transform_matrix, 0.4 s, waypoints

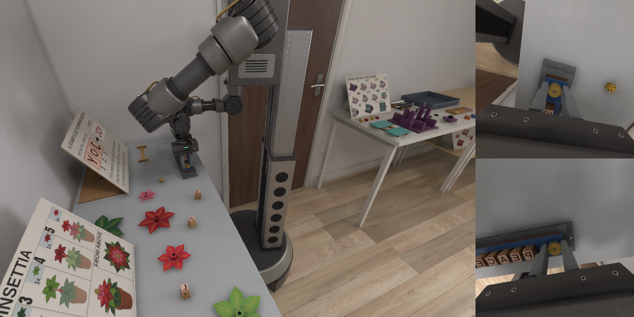R 375 -157 847, 0 0 -100, 32 -95 0, 25. L 320 28 847, 0 0 -100, 95 32 0, 25. Base. Camera 193 921 1441, -10 -84 -54, -99 12 1
right matrix: 0.947 0.321 -0.001 0.375 0.321 -0.947 0.000 -0.157 -0.001 -0.001 -1.000 0.847; gripper: 0.025
left matrix: -0.323 0.946 0.000 0.320 0.946 0.323 -0.002 0.028 -0.002 0.000 -1.000 0.847; gripper: 0.025
base: 0.000 0.000 0.000

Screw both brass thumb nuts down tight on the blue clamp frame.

right matrix: 0.976 0.220 -0.001 0.376 0.220 -0.976 0.000 -0.157 -0.001 -0.001 -1.000 0.848; gripper: 0.015
left matrix: -0.227 0.974 0.000 0.320 0.974 0.227 -0.002 0.028 -0.002 -0.001 -1.000 0.847; gripper: 0.015
